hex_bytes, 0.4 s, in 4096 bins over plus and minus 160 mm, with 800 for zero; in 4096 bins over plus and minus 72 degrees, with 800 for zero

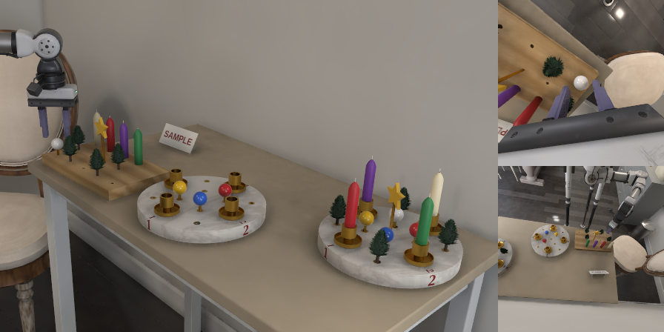R -466 488 1401, 1 100 0, -100 1 -6, 42. Base. Camera 575, 2 37 93, 100 -5 0

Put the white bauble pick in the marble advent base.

8008029188008008009DF800800800
